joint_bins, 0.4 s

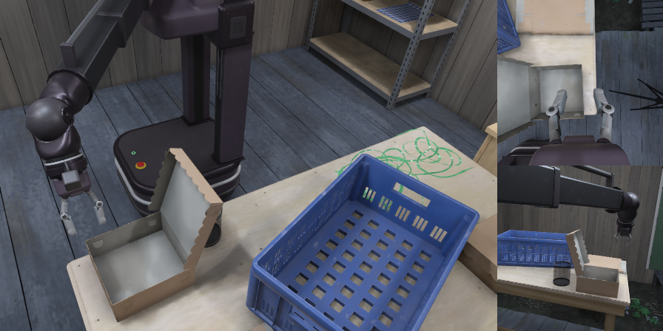R joints -58 232 232 19 -63 142, 546 908 225, -1 54 -84, 100 3 0, 40. Torso joints 639. Camera 576 1440 821, -43 -61 -67, -85 51 8

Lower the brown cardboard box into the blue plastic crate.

128 128 128 128 128 128 145 96
